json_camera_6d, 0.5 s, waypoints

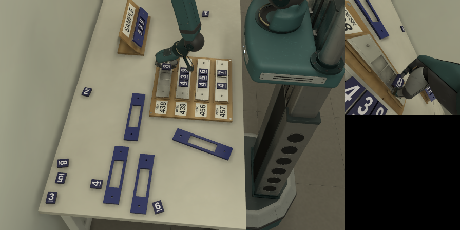R -28 -207 1574, 3 28 96, -100 -7 5, 23, tips 16 18 125, 15 69 125, 7 44 64. Base. Camera 1989, 0 -58 -81
{"arm": {"position": [-0.028, -0.207, 1.574], "rotation": [-0.078, 0.957, -0.278, -0.997, -0.068, 0.049], "gripper": 0.023, "thumb": [0.016, 0.018, 0.125], "index": [0.015, 0.069, 0.125], "middle": [0.007, 0.044, 0.064]}, "base": [0.000, 0.000, 0.000]}

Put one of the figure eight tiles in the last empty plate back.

{"arm": {"position": [-0.031, -0.202, 1.577], "rotation": [-0.040, 0.967, -0.250, -0.999, -0.035, 0.023], "gripper": 0.008, "thumb": [0.017, 0.023, 0.124], "index": [0.016, 0.065, 0.124], "middle": [0.007, 0.044, 0.067]}, "base": [0.000, 0.000, 0.000]}
